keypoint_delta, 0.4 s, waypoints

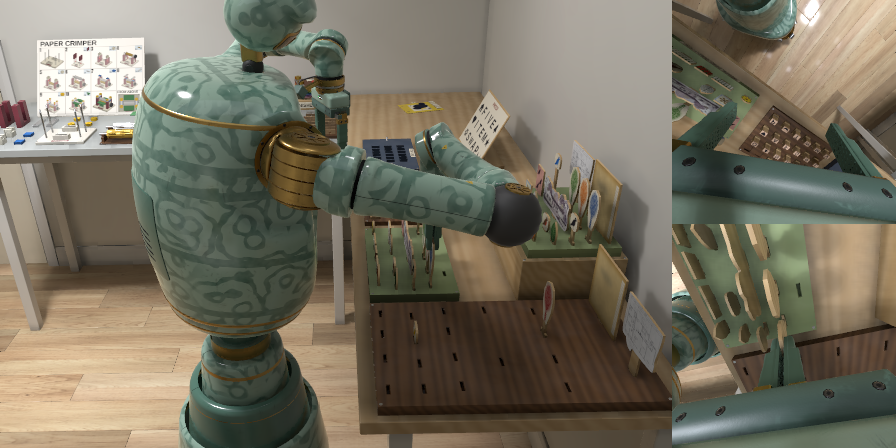R 180 646 1129, 0 100 0, 100 0 0, 3. L -24 528 1419, 0 100 0, -42 0 91, 110. Base. Camera 748, -1 47 88, 100 2 0

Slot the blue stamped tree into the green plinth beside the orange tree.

R500506500505500500496500500 L500500500 B500500500
